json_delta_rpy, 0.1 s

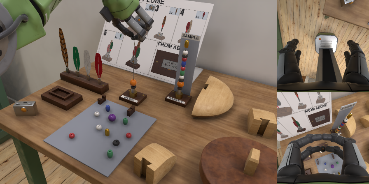R 717 -288 212, 53 -34 -78, -54 -84 0, 0, tips 18 -8 130, 18 4 130, -18 14 130, -18 -14 130. L 381 76 127, 0 0 -100, 0 -100 0, 126, tips 18 74 147, 18 -74 147, -18 -74 147, -18 74 147. Base. Camera 121 -459 405, 82 23 -53, 29 -96 3

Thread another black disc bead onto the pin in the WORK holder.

{"right": {"position": {"x": -0.6, "y": -0.1, "z": -2.6}}}
